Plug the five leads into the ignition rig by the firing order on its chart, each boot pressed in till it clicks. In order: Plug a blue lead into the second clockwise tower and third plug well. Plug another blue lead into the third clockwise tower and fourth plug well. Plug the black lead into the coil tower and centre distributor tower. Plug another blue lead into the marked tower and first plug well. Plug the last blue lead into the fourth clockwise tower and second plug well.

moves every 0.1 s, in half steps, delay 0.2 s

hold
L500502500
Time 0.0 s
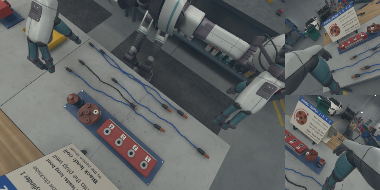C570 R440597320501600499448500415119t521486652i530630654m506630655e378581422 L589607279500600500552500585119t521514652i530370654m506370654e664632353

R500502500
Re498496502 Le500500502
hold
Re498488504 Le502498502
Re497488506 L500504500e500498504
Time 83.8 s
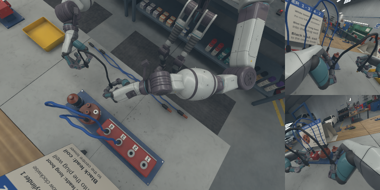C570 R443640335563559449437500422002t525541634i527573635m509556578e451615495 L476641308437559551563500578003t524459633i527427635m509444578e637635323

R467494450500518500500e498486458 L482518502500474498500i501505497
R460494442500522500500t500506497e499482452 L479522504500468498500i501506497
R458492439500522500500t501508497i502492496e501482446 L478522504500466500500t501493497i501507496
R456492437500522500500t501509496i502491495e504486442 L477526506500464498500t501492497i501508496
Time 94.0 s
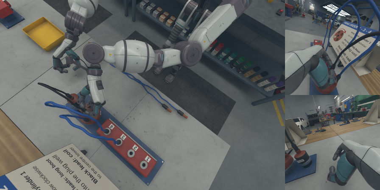C570 R415661338524574437406500465013t525534633i526582635m509554592e451615494 L451644277445564446428496569002t524458633i527427636m509444578e569628351

L500508500
hold
L500504500t500492497
Lt500491496i501508496
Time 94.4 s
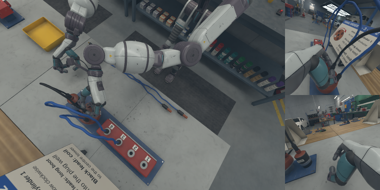C570 R415661338524574437406500465013t525534633i526582635m509554592e451615494 L451646277445564446428496569003t525459633i527428635m509444578e569629352

Lt501490496i502509496
L500504500t501487494i502512494
L500508500t502481490i504517490m500501501
L500512500t502480489i504518489
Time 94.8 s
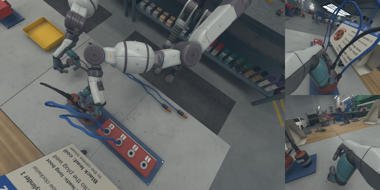C570 R415661338524574437406500465013t525534633i526582635m509554592e451615494 L451646277445564446428496569003t525459633i527428635m509444578e569629352

L498514500t502479489i504519489
L498516500
L498514500m500499499
L498516498
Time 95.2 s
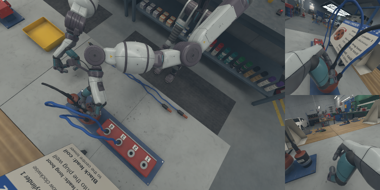C570 R415661338524574437406500465013t525534633i526582635m509554592e451615494 L451647277445564446428496569002t525459633i527428635m509445579e569629352

L498516498
L498518498
L498520498e502498498
L498522498e503494494
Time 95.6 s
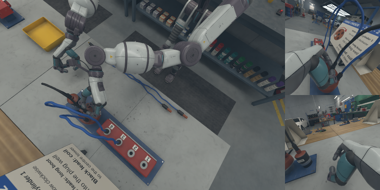C570 R415661338523574437406500465013t525534633i526582635m509554592e451615494 L451647277445563446428496569003t526459633i527428635m509444578e569629352

L496522496e503492494
L496522496e503494494
L498520496
hold
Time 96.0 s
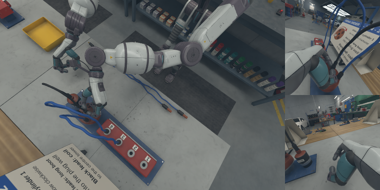C570 R415661338523574437406500465013t525534633i526582635m509554592e451615494 L451649278445563446428496569002t526459633i527428635m509444578e570628351

L496522496
hold
hold
R498502500502498500500 L499518494
R499502506506498503500 L499514494t500484493i502514493
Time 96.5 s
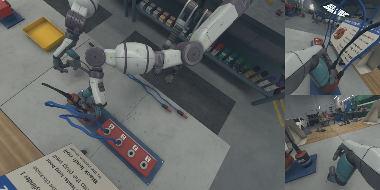C570 R415661338523574437406500465013t525534633i526582635m509554592e451615494 L451649278445563446428496569003t526459633i527428635m509444578e570628351

R501502512509498507500 L496508496t500494498i501505498
R504500519513496509500 L496504496t500501500i501500500
R504500522515494510500 Li500499500
R506498525515494510500 L498502496t500502500
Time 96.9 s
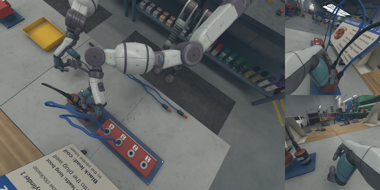C570 R416661341521579442407498463013t525534633i526582635m509554592e450613496 L451649278445564446428496569003t526459633i527427635m509444578e570628350

R505500527517494510500 L500500498i500499500
R507498527517494512500e493476509 L504496502t501503500i500497500
R507500527517494512500e495476510 L513486511t500506501i499493500m500501504
R509500527517494510500 L524476521t499501500i499497500m500501506
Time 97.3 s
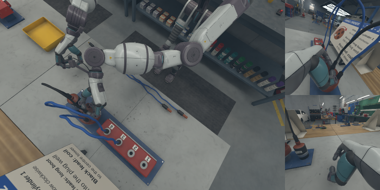C570 R417661346518585451409496459013t525534633i526582635m509554592e449610498 L451649277445564446428496569006t526461633i527426635m509444578e570627350

R510498525515494510500 L538470526500504496500t498502500i499496500m500500507
R510502525517494510500 L548478527501508488500t498504499i499495500m500500507
R508500525517494510500 L553488515500514480500t499504500m500500507e554512459
R508496525517494512500 L556498508501518474500m500501506e561504456
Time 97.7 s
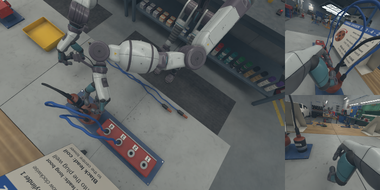C570 R418661352512592462411493455013t525534633i526582635m509554592e449606500 L457644282445565447429498570011t525464634i526421635m509445585e575630347

R507500527517494512500 L560506502501520470500m500501504
R508498525515494510500 L560504502503522468500
R510500525515494510500 L560510502503524468500m500500501
R510500525517494510500 L558508502501524468500
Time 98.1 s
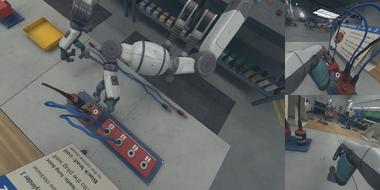C570 R420661358506596473414491450013t525534633i526582635m509554592e448604501 L469643284452574454440510579016t524468634i525416635m509446592e587632339

R508500525517494510500 L558508500501522468500
R508502525517494510500 L558506500503522468500e558484464
R507502527517494512500e498484504 L558506502503522468500
R509500527517494512500 L558506502501522468500
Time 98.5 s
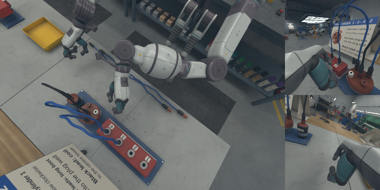C570 R421661365499599486417491445013t525534633i526582635m509554592e448601503 L483645285464586463460522589017t524468634i525416635m509446592e603631330

R507500527517494512500 L558508504501524470500
R507504527517494510500 L558508502503524470500
R510504525515494510500 L558508502503522468500
R510504525515494510500 L556510502503522468500
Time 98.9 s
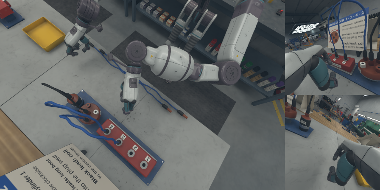C570 R423661371491600498420491440013t525534633i526582635m509554592e447599504 L496647286478592468482529594017t524468634i525416635m509446592e616628324

R510504525517494510500 L556514504501522468500e550478479
R508504525517494512500 L556518504501522470500e550478479
R510504525517496512500 L558520504503522470500
R509506527517496510500 L558524504503522468500
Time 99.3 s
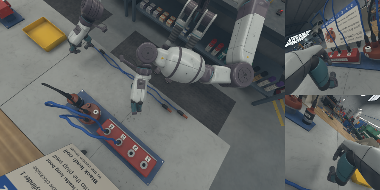C570 R424662376484598507423492436013t525534633i526582635m509554592e447598505 L507649287493595470502530595017t524468634i525416635m509446592e624625321

R508502525515494510500 L558520502501522468500
R508504525517494512500e498488500 L556524504501522468500
R507504527517494512500 L556524506503522470500
R509504527517494510500 L558524506503522470500
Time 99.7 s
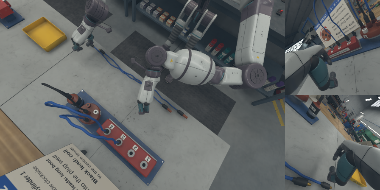C570 R426663383474595518427493432013t525534633i526582635m509554592e447597505 L522655288512595470527526593017t524468634i525416635m509446592e637621317

R509506527517494510500 L558524504501522470500e545478491
R508504525515496512500 L556522506501522470500
R507504527515496512500 L556522504503522468500
R509506527517494510500 L558526506503522468500
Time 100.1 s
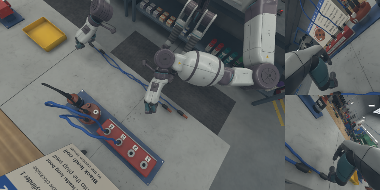C570 R427663389466590528430496429013t525534633i526582635m509554592e447596506 L535659289527590467547518587017t524468634i525416635m509446592e647617315

R510504525517494510500 L556524506501520470500
R508504523515496510500 L552522505501518474500
R506504517511498507500 L540516504502514480500
R503504510508498505500 L524510502503510486500
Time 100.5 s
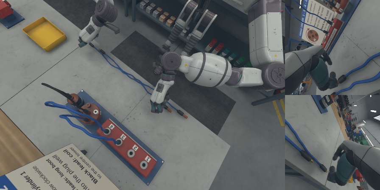C570 R429664394459584535433498426013t525534633i526582635m509554592e447596506 L546664290540584463561506579017t524468634i525416635m509446592e653615315

R501502506 L512504501
hold
R500500500 L500500500500500500500
hold
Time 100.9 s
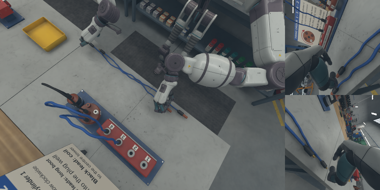C570 R429664396456581538434500425013t525534633i526582635m509554592e447596506 L551665290544581461566500575017t524468634i525416635m509446592e658614315

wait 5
R500506500 L500506500
R500514500500498500500 L502516500
R502524500e500502498 L502530502500502500500e502504502
R502530500500496500500 L502536500
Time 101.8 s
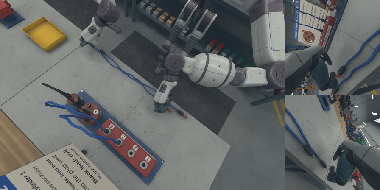C570 R429665396456581538434500425013t525534633i526582635m509554592e447596506 L551666290544581461566500575017t524468634i525416635m509446592e658614315

R500530500 L500534500
R500528500 L498530500
R500522500 L496520496
R500522500 L495512493
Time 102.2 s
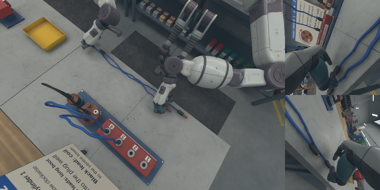C570 R429670396455581538436500423013t525534633i526582635m509554592e447597506 L551672290544581461567500575017t524468634i525416635m509446592e658616315

R500520500 L495512493
R500518500 L494514495
R500512500 L498514496
R502512500 L500512498
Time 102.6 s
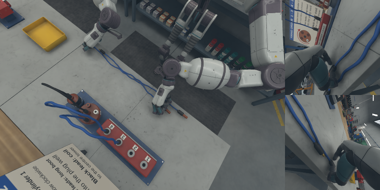C570 R429675396455581538436500423013t525534633i526582635m509554592e447600505 L550676289544581461567500575017t524468634i525416635m509446592e657618316

Ri500500501 L500514500t500499500
hold
Lt501499500
L500512498
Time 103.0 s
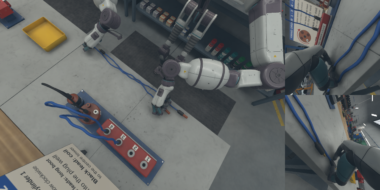C570 R429675396455581537436499424013t524535633i526582634m509554592e448600505 L550676289543581461566501575016t523468633i526416635m509446592e657618316

Ri500500502
R500508500 L500508498
R500506500t500502500i500499501 L500504500t501498500i500501501
Rt500505500i501496501 Lt501495500i501504501
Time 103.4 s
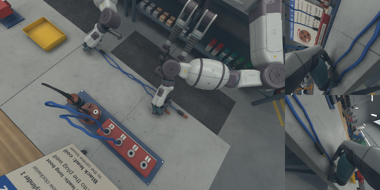C570 R429675396455581537436499424013t524535633i526582635m509554592e448600505 L550676289543581461566501575016t523468633i526417634m509446592e657618316

Ri501495500
Li500505500
Ri501495500 Lt500498500i500505500
Rt500501500i501495500 Li500505500
